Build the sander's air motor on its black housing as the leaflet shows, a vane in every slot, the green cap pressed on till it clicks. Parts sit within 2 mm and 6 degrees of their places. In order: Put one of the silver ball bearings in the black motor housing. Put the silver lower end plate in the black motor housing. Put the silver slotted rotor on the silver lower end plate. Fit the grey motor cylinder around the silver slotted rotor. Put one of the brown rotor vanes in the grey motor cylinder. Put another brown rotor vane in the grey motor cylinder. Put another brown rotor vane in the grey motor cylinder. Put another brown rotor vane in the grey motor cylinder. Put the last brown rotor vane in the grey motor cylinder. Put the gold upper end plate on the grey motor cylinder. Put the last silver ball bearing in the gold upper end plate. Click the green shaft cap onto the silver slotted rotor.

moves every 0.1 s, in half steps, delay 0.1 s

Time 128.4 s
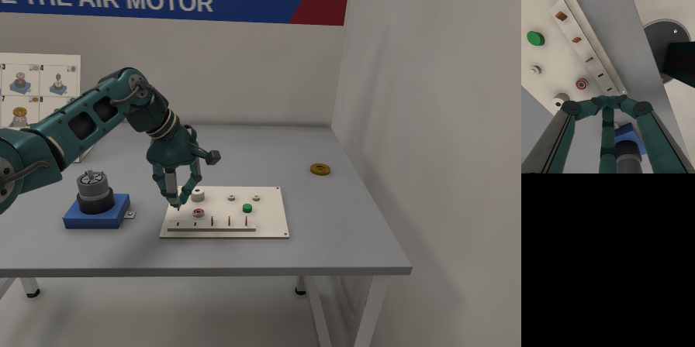C530 R461594400500600502416501446000t500492653i506503652m492505653e428543325

R401450513502500504500t500506497i495498497m508496496
R399454513502500504500i495498497m508496496
R399456513503500503500i496498498m508497496
R397458512503500503500
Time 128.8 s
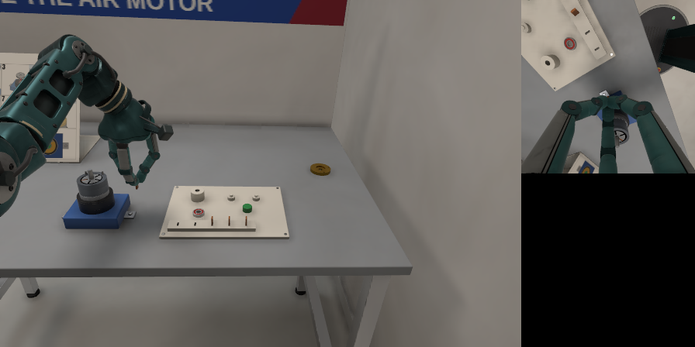C530 R440584402499600504416502446000t500492652i506503651m492505652e430543326

R394466512
R400478511502500504500
R432508509i496498498m508497496
R469536504i496499498m508497496
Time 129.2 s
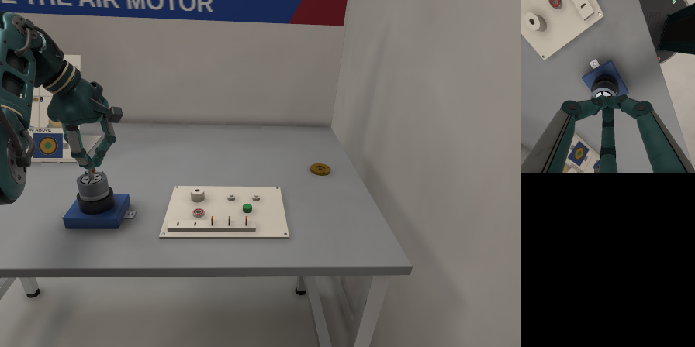C530 R422579404498600506416502446000t500492652i506503652m492505652e429543331

R493532502i496499498m508497496
R500512500i496499498m508497496
Ri496499498m508497496
Ri496499498m508497496
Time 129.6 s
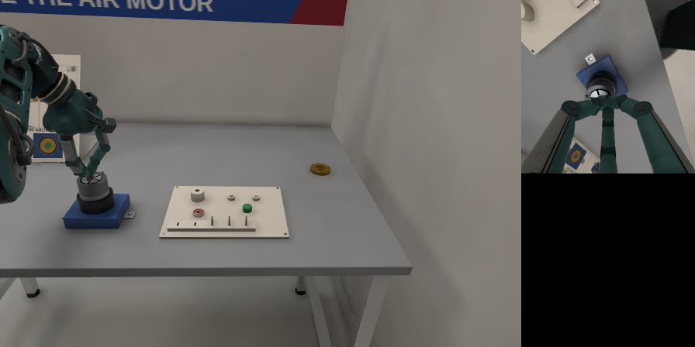C530 R420584405497600506416501446000t500492652i506503652m492505652e429543331

Ri496499498m508497496
R500504500i496499498m509497496
R500506500i496499498m509497496
R500506500i496499498m509498496
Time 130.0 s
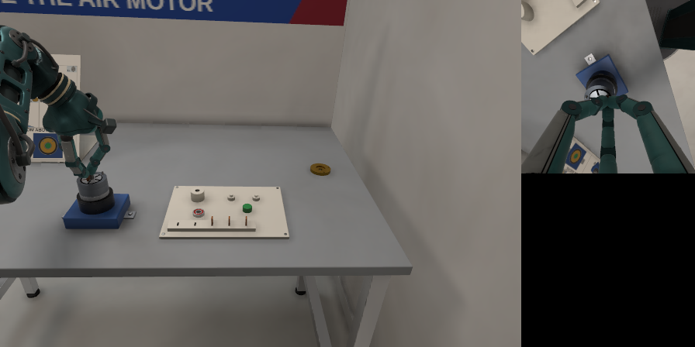C530 R420585405497600506416501446000t500492652i506503652m492505652e429543331

R500504500i496499498m509498495
R500504500i496499498m509498495
R500506500i496499498m509498496
R500508500i496499498m509498496
